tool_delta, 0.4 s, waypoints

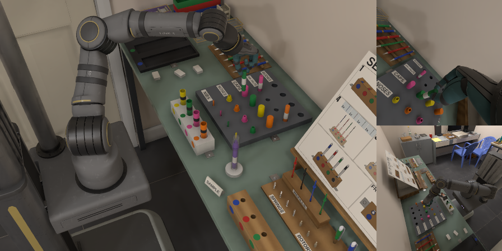R 133 732 911, 1 100 0, 92 -1 39, 3, tips 13 27 105, 13 49 106, 5 37 58. Base. Camera 872, -3 72 69, 100 4 0

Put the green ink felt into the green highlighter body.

R516334480501500500497t500505499i501495499m500500500 B500500500
